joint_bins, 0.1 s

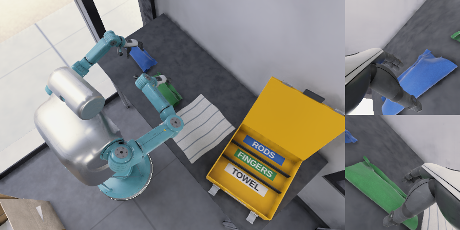R joints 76 8 -79 96 30 -96 83, 518 24 83, 0 0 -100, 100 -7 0, 90, tips 15 -6 124, 21 99 126, 4 99 125. L joints 37 37 -10 101 40 -83 7, 566 329 87, 1 0 -100, -99 17 -1, 90, tips 15 6 125, 21 -99 126, 4 -99 126. Torso joints 264. Base. Camera 118 -579 1339, 24 31 -92, 73 -69 -4

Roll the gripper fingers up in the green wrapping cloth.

128 127 128 127 128 127 128 238 128 128 128 128 128 128 128 128 128 127 129 129 128 129 128 127 240 128 128 128 128 128 128 128 128 128 128 128 128 128
